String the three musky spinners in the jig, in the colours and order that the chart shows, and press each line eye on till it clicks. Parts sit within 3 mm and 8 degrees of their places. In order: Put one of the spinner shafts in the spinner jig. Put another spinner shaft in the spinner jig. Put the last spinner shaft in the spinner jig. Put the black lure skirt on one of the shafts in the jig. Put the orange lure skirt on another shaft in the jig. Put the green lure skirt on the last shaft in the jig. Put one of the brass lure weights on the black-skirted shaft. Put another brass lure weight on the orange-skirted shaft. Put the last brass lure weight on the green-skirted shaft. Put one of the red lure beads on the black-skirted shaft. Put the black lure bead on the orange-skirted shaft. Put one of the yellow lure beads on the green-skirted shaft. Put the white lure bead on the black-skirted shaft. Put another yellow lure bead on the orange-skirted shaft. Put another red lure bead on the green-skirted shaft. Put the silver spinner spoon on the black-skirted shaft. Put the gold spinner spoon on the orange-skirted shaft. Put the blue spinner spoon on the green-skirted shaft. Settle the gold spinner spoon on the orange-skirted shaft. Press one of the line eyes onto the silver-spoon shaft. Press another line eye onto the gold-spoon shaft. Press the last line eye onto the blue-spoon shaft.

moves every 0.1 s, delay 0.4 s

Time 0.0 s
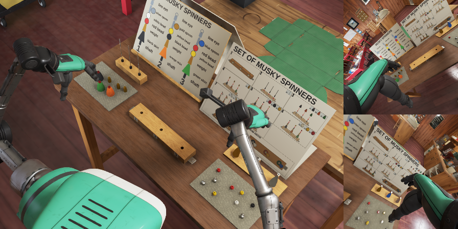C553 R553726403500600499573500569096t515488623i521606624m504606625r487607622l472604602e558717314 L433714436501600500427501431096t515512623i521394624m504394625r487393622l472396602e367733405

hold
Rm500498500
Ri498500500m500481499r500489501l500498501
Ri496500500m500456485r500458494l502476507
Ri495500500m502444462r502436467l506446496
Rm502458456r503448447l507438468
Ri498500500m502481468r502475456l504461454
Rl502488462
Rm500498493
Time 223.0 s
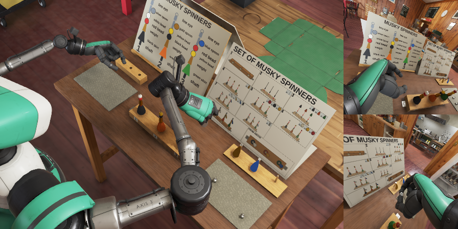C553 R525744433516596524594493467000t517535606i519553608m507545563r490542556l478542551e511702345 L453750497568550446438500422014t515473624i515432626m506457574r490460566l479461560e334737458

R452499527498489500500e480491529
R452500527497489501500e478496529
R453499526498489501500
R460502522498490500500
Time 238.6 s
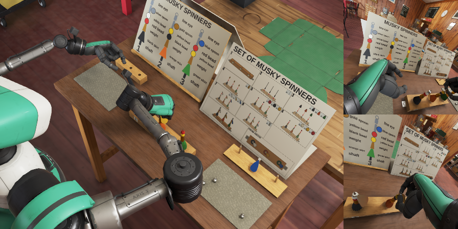C553 R493761447500598519595494531000t518535606i519555608m507544568r490542561l479540555e507704354 L453750497568550446438500422014t515473624i515432626m506457574r490460566l479461560e334737458

Rt500499500i500501500
Rt500498500i500502500
Rt500497500i500503499
Rt500497500
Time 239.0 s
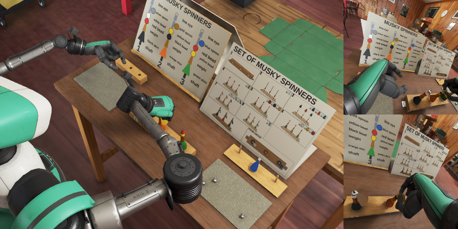C553 R493763447500598519595494531000t517534606i519555608m507544568r490542561l479540555e507704354 L453750497568550446438500422014t515473624i515432626m506457574r490460566l479461560e334737458

Rt500495500i499507499m500500502r500500502l500500502
Rt500498500m500500504
Ri499505500m499500505
Rr500500502l500500502
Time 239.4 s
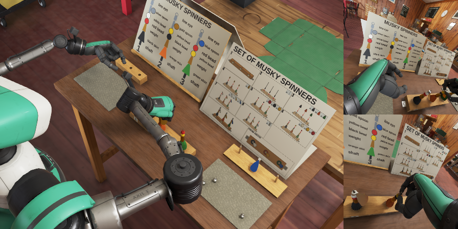C553 R493763447500598519595494531003t517532606i519557608m507544568r490542561l479540555e507704354 L453750497568550446438500422014t515473624i515432626m506457574r490460566l479461560e334737458

Rm500500503r500500502
Rl500500502
Rm500500501r500499501
Rr500499501
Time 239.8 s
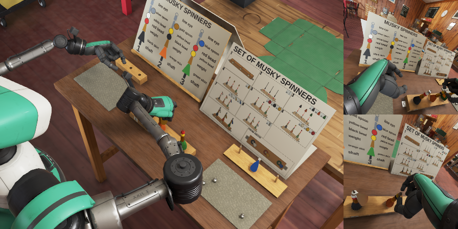C553 R493763447500598519595494531009t517529606i518564607m506544572r490542563l478540557e507704354 L453750497568550446438500422014t515473624i515432626m506457574r490460566l479461560e334737458

Rl501499501
R500500500501499501500r500499501
R500500501503498503500
R500501501506496505500
R500501501510493508500
R500501501511492508500
R500501500508493507500
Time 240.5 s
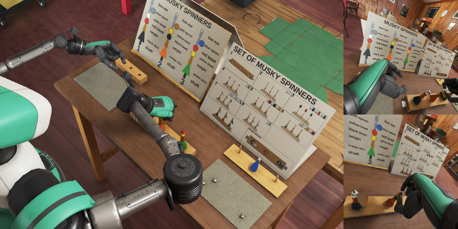C553 R493763447500598520595494531009t517529606i518564607m506544574r490540565l479539560e507705354 L453750497568550446438500422014t515473624i515432626m506457574r490460566l479461560e334737458

R500501500505496504500
hold
hold
hold
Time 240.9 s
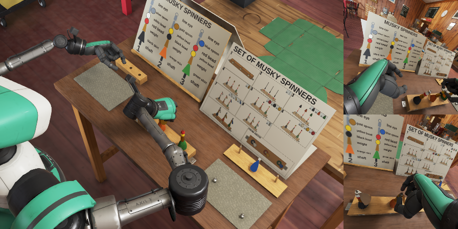C553 R492764448489595530592498538009t517529606i518564607m506544574r490540566l479539560e510707347 L453750497568550446438500422014t515473624i515432626m506457574r490460566l479461560e334737458

Rt500505500i500495500
hold
hold
Rt500502500i501495500
